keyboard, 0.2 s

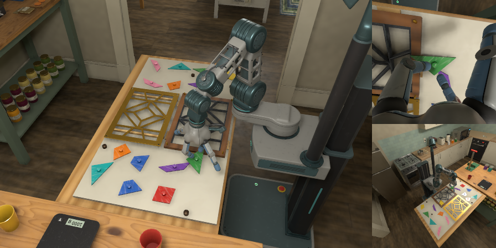R 39 971 840, 0 100 0, -77 0 -64, 26, tips 0 -23 157, 124 0 138, 0 23 157, -124 0 138. Base. Camera 1894, 0 70 72, 100 0 0

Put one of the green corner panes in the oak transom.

> f2 s1 i1
